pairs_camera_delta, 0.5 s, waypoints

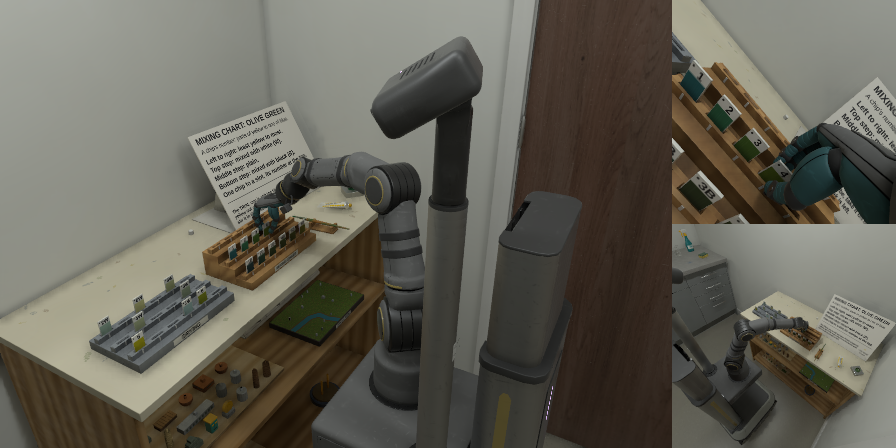R -180 10 1417, -8 84 54, -88 -32 36, 16, tips 13 25 104, 18 54 105, 4 54 105. Base. Camera 1535, -3 -89 -46

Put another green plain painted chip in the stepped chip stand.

position x=-1 y=-24 z=-13 rotation rx=+0.0 ry=+0.2 rz=+0.0 grip=+1 thumb thumb_x=+0 thumb_y=-1 thumb_z=+0 index index_x=+0 index_y=+0 index_z=+0 middle middle_x=+0 middle_y=+0 middle_z=+0
